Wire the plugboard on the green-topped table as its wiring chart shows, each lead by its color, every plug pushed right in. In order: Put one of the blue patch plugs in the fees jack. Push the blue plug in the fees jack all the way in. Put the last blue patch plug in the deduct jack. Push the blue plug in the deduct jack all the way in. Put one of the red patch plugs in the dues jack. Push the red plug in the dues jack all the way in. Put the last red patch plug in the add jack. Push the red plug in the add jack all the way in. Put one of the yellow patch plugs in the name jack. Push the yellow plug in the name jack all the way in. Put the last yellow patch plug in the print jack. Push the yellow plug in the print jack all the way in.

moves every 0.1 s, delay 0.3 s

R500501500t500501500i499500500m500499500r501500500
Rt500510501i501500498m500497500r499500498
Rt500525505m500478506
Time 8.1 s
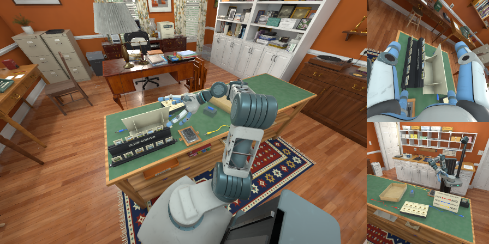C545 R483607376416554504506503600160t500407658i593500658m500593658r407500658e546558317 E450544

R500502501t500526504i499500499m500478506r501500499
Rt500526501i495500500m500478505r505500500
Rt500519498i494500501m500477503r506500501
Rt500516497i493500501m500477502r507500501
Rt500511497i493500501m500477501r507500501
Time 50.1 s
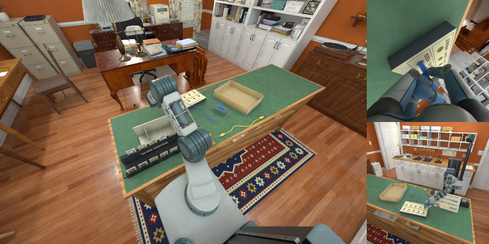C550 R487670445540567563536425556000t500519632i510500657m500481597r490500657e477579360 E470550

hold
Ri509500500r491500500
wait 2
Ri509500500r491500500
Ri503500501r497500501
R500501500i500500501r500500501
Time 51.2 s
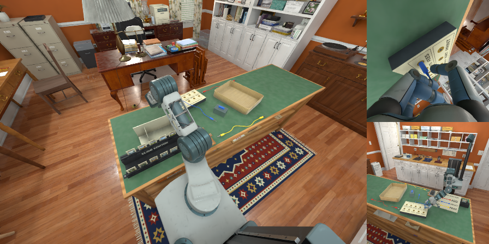C550 R487670445540567563536426556000t500519632i520500657m500481597r480500656e477579360 E470550

hold
R495497493e502496494
R490492484
R486482478
R484473475499499500500
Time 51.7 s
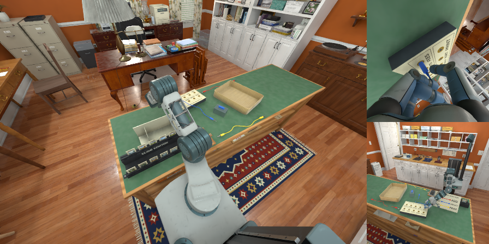C550 R486670444540567563536426556000t500519632i518500658m500481597r482500657e478579359 E470550

R483465469495493500500
R484461462491486500500
R484462456488479500500
R483465453486475500500
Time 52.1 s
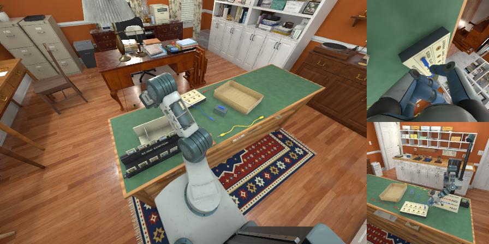C550 R480659434537568563534427559000t500519632i518500658m500481597r482500657e479569349 E470550

R485467451486473500500
R486468450488472501500
R487469449489471501500
R488470449490471501500
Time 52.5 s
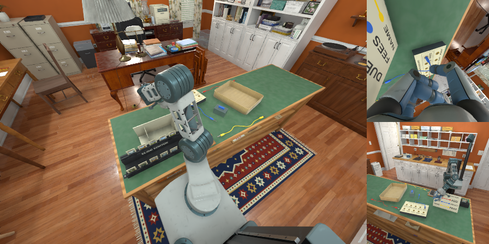C550 R472644415517579559510439578000t500519632i518500658m500481597r482500657e497555331 E470550

R489471449491471502500
R491473450492472502500
R493476454494475501500
R493480461496478501500
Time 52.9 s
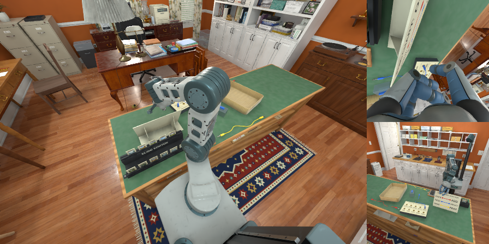C550 R466631393492586551478449583000t500519632i518500658m500481597r482500657e520551315 E470550

R494485471497483501500
R497490480497488501500
R498495489
R499499496499498500500
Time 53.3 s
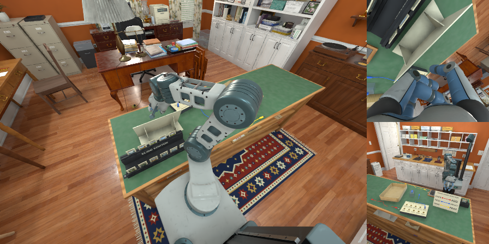C550 R463623378478588542455453576000t500519632i518500658m500481597r482500657e532554308 E470550

hold
hold
hold
B500500498
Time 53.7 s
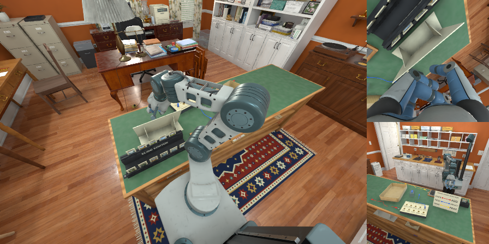C550 R463621374474589538450454573000t500519632i518500658m500481597r482500657e536555306 E470550

B498500493
B496500485
B494500476
B492500467
R501501501 B490500460
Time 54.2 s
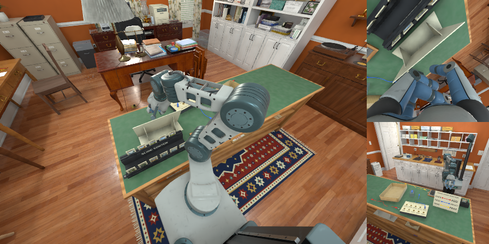C550 R463621374474589538450454573000t500519632i518500658m500481597r482500657e536555306 E470550

B488501453
B487501447
B485501442
B484501437
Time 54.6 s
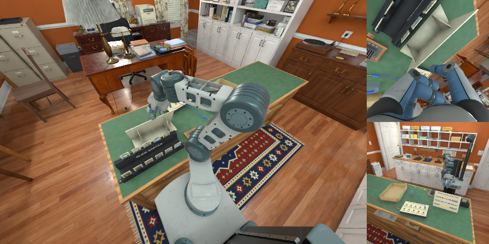C550 R463621374474589538450454573000t500519632i518500658m500481597r482500657e536555306 E470550

B482501432
B481501427
R500501500 B480501424
B480502420
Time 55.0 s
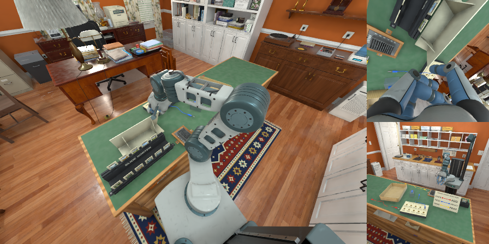C550 R463620374474589538450454573000t500519632i518500658m500481597r482500657e538555305 E470550

B480502418
B479502418
B479502419
B479502419
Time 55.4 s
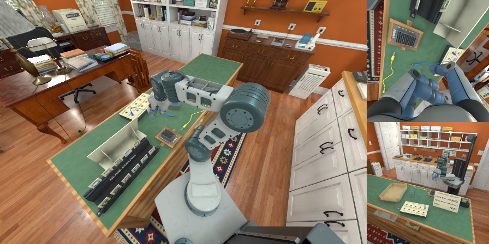C550 R463620374474589538450454573000t500519632i518500658m500481597r482500657e536555306 E470550

B479502420
B480502423
B482501427
B482501429
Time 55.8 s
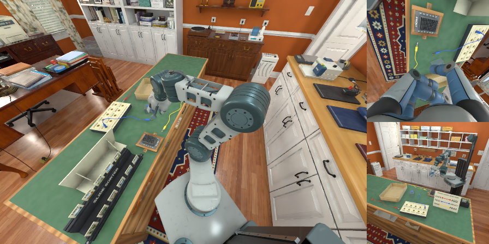C550 R463620374474589538450454573000t500519632i518500658m500481597r482500657e538555304 E470550

B483501431
B484501436
B485501442
B487501449
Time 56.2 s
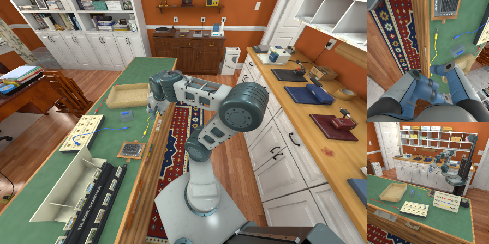C550 R460620374473588538450453573000t500519632i518500658m500481597r482500657e529555307 E470550

B489501456
R501501501 B490501463
B492501470
B495501479
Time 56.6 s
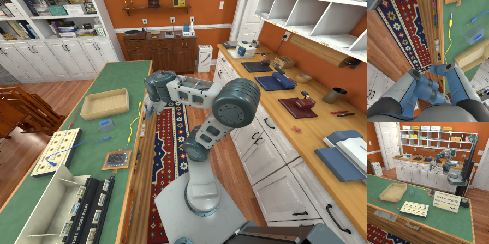C550 R456621375474589538450454573000t500519632i518500658m500481597r482500657e525554310 E470550

B497501487
R495502501 B499501494
B502501497
B509501496
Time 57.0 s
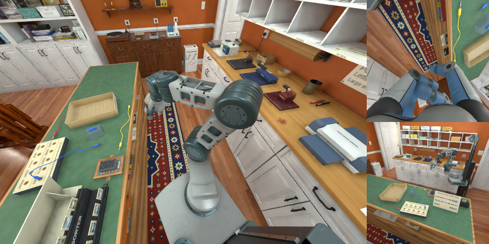C550 R457621375474589538450454573000t500519632i518500658m500481597r482500657e525555309 E470550

B516501493
B523501488
B529500484
B535500479
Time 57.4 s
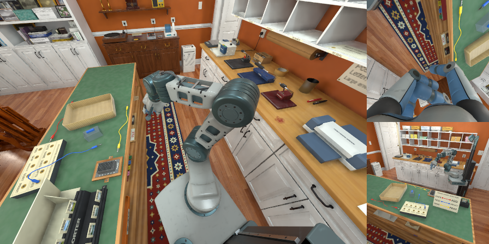C550 R455621375474589538450454573000t500519632i518500658m500481597r482500657e522554311 E470550

R499502502 B541499478
R499502502 B547499476
B552499475
B556498474
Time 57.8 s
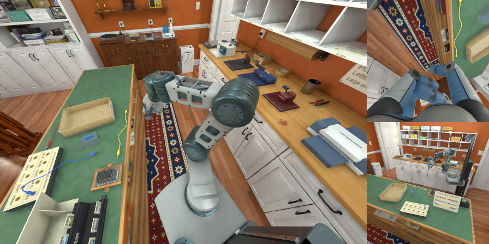C550 R455621375474589538450454573000t500519632i518500658m500481597r482500657e522554312 E470550

B560498472
B564498472
B567497472
B569497470
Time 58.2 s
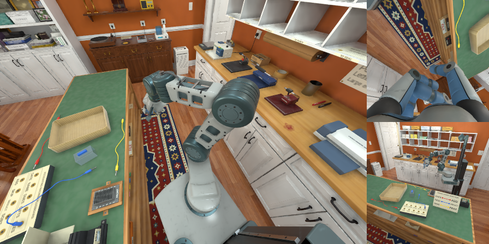C550 R455621375474589538450454573000t500519632i518500658m500481597r482500657e521554313 E470550

B571497472
B572497474
B572497473
B573497471
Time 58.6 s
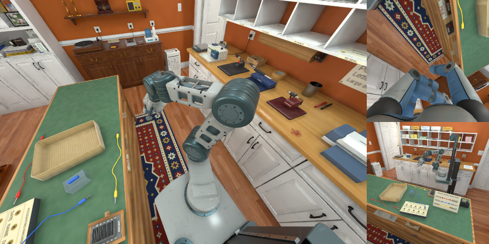C550 R455621375474589538450454573000t500519632i518500658m500481597r482500657e523554310 E470550

B572497474
B569497476
B567498478
B564498480
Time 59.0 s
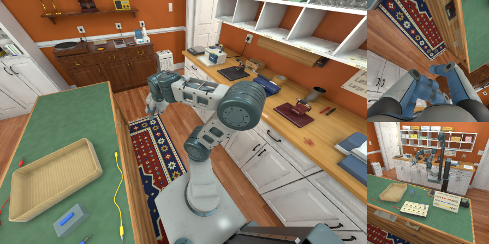C550 R462621374475589538449454573000t500519632i518500658m500481597r482500657e537555307 E471550

B561498479
B557498479
B552498483
B547499484
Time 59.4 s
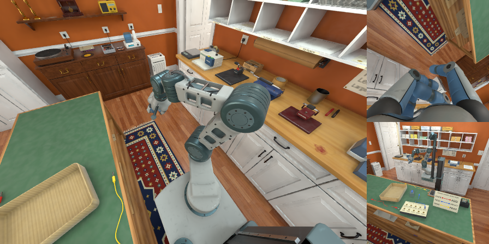C550 R463621374474589538450454573000t500519632i518500658m500481597r482500657e537555306 E470550

B542499487
B537499488
B530499489
B523499492
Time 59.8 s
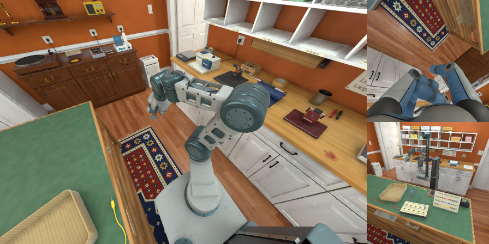C550 R463621373474589538450454574000t500519632i518500658m500481597r482500657e535555304 E470550

B517499495
B510499497
hold
R500500498 B501499502
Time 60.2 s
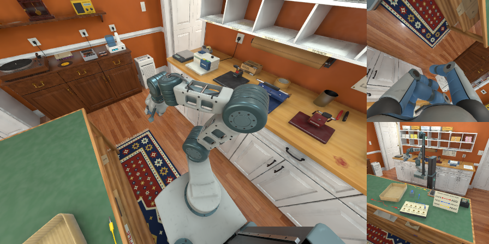C551 R460621368474589538450454573000t500519632i518500658m500481597r482500657e534557299 E470550

B501499507
R495500493 B501499515
B501499522
R499500496 B502499528
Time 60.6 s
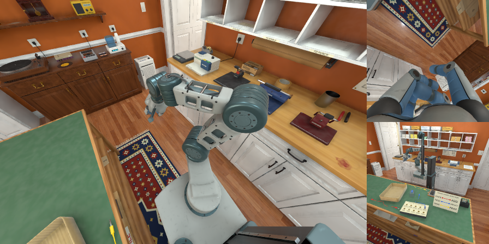C551 R460621368474589538450454574000t500519632i518500658m500481597r482500657e533557299 E470550

B503500534
R498501498 B503500544
R503503506499500500500 B504500550
R508505513 B505500552
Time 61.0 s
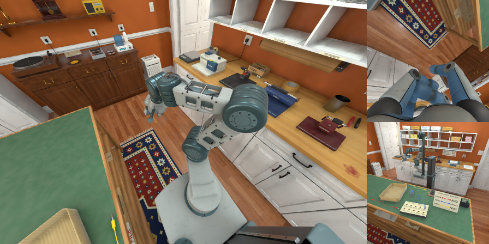C551 R460621368474589538450454573000t500519632i518500658m500481597r482500657e534557302 E470550

B505500556
R497501499 B505500562
B505500566
B506500570
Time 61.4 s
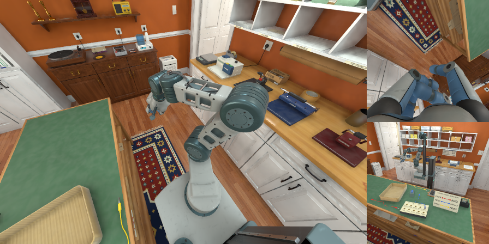C550 R461621374474589538450454574000t500519632i518500658m500481597r482500657e532555306 E470550

B506500574
B507500578
B507500581
B507500583
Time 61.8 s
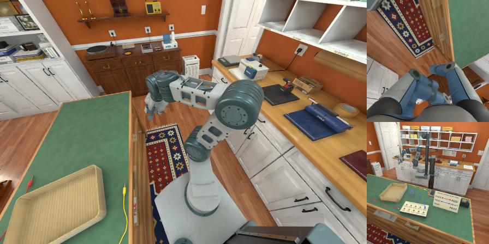C550 R456620374473589538450454573000t500519632i518500658m500481597r482500657e523555309 E470550

R502500500 B507500586
B507500588
B507501589
B508501589
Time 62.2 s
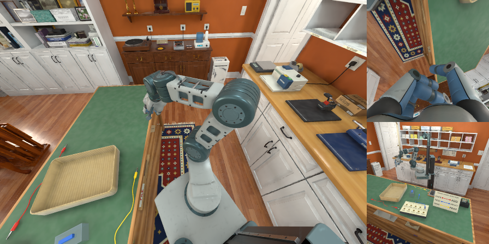C550 R456621374474589538449454573000t500519632i518500658m500481597r482500657e526554309 E470550

B508501588
B507501587
B507501586
R499501500 B507501584
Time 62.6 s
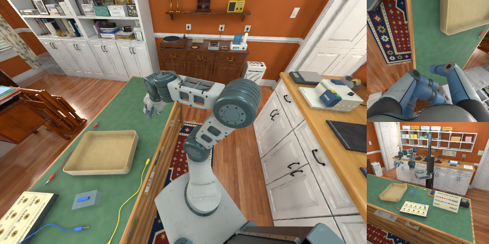C550 R455621374474589538450454573000t500519632i518500658m500481597r482500657e520554310 E470550

B507500581
B507500579
B506500576
B506500573
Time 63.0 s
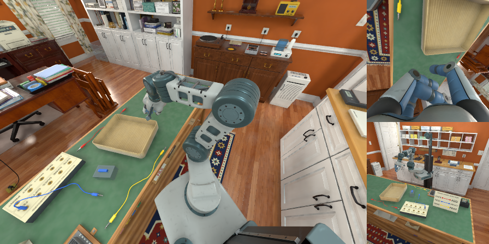C550 R456621374474589538449454573000t500519632i518500658m500481597r482500657e526554309 E470550

B505500568
B505500564
B505500559
B505500554
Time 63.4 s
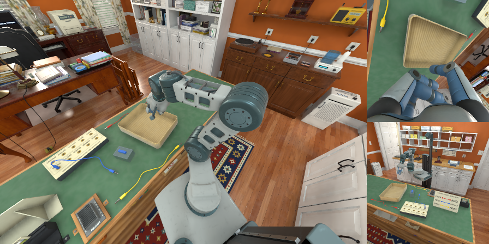C550 R462621374474589538450454573000t500519632i518500658m500481597r482500657e536555307 E470550

B504500549
R496503501 B504500544
B504500537
B504500530
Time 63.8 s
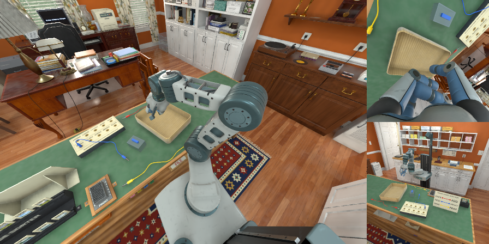C550 R460620374474589538450454573000t500519632i518500658m500481597r482500657e530555308 E470550

R501501504 B503500523
B503500517
R502501504 B502500511
B502500507
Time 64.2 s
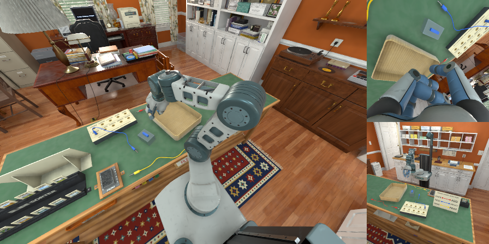C549 R461620375474589538450454573000t500519632i518500658m500481597r482500657e533554310 E470550

hold
hold
hold
hold
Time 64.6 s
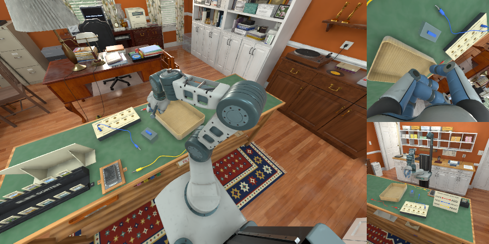C549 R462620377474589538450454573000t500519632i518500658m500481597r482500657e533554310 E470550

hold
hold
R501502503 E503500
E522501
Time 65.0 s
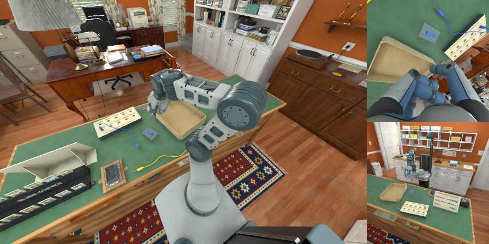C549 R462620377474589538450454573000t500519632i518500658m500481597r482500657e534554310 E470550

E552502
E582503
E599504
E596504
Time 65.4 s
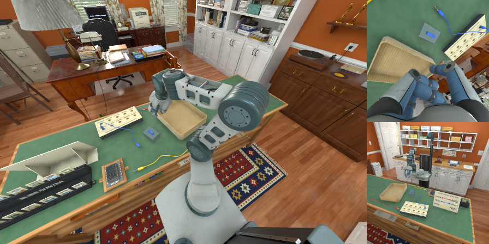C549 R466620378475589538451454574000t500519632i518500658m500481597r482500657e536554310 E472550

E572503
hold
hold
hold
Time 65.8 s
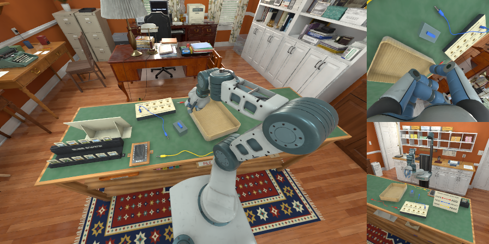C550 R529620379493589545486454588000t500519632i518500658m500481597r482500657e565553288 E496551

hold
hold
hold
hold
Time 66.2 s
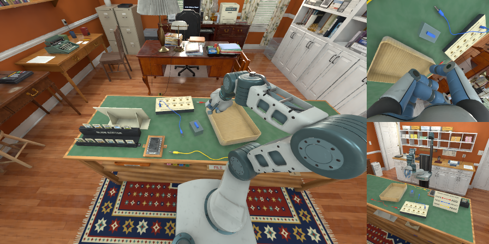C551 R543620375497589546495454589000t500519632i518500658m500481597r482500657e570553281 E501551

B505500500
B516500500
B528500500
B532500500
B522500501
hold
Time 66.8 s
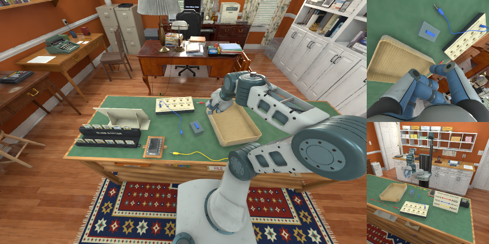C551 R543620374497589546495454589000t500519632i518500658m500481597r482500657e570554279 E501551

hold
hold
hold
hold
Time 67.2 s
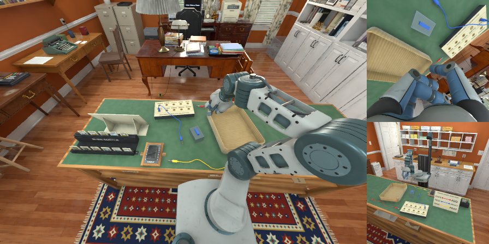C551 R542620372497589546494454589000t500519632i518500658m500481597r482500657e570555275 E501551

hold
hold
hold
hold
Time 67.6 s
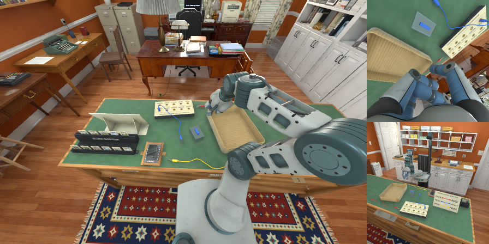C551 R542620372497589546495454589000t500519632i518500658m500481597r482500657e570555276 E501551

hold
R493508501495499499500
R486515502489497497500
R477524504483496495500
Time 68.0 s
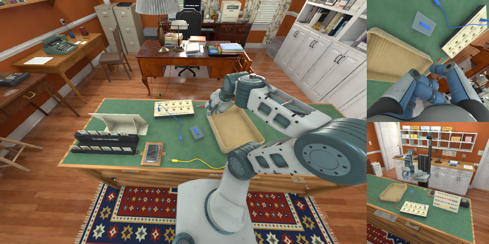C551 R542620372497589546495454589000t500519632i518500658m500481597r482500657e570555276 E501551

R470530504479495494500
R465537505474494494500
R461541505471493493500
R459543505470493492500
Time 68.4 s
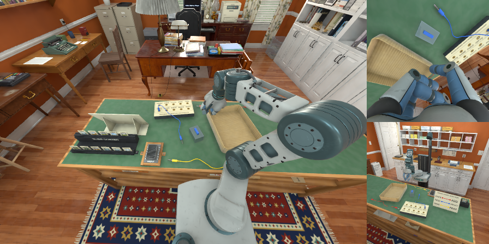C551 R535627372500596529489471595000t500519632i518500658m500481597r482500657e564552286 E501551

R457544504470494493500
R456547503470495493500
R457549503472496494500
R457549502477498496500
